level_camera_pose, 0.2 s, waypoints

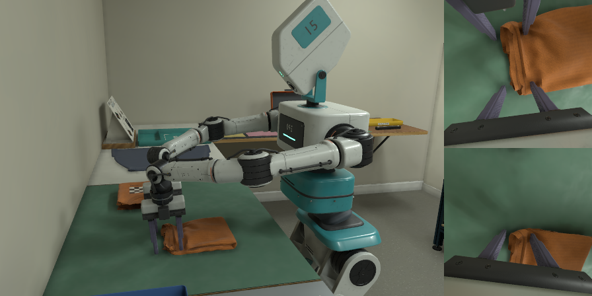R -189 599 1204, 9 100 -3, 98 -8 18, 66. L -164 600 1063, 7 100 7, 98 -8 17, 67. Base. Camera 1416, 0 25 97, 100 -1 0
R453650551509600497598492518066 L459650516507600507598492517067 B500500500

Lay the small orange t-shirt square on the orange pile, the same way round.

R454650551508600497598492518050 L460651516507600507598492517050
